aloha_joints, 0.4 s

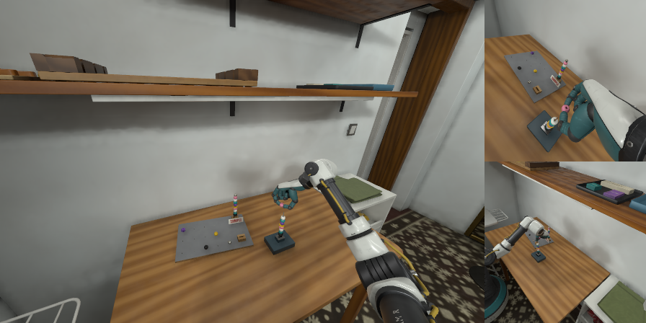R joints 38 56 88 77 -90 -7, 512 -460 189, -7 24 -97, 96 29 0, 5, tips 18 32 106, 18 60 108, 6 45 63, -10 43 56, -22 42 51. Torso joints 313. Base. Camera 104 -50 628, 80 -44 -40, -47 -88 2
[0.667, 0.969, 1.530, 1.342, -1.576, -0.127, 0.05, 0.018, 0.032, 0.106, 0.018, 0.060, 0.108, 0.006, 0.045, 0.063, -0.010, 0.043, 0.056, -0.022, 0.042, 0.051, 0.313, 0.000, 0.000, 0.000]

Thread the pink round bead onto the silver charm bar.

[0.633, 1.032, 1.515, 1.413, -1.549, -0.161, 0.03, 0.017, 0.032, 0.105, 0.018, 0.057, 0.107, 0.006, 0.044, 0.066, -0.010, 0.042, 0.060, -0.021, 0.040, 0.054, 0.313, 0.000, 0.000, 0.000]
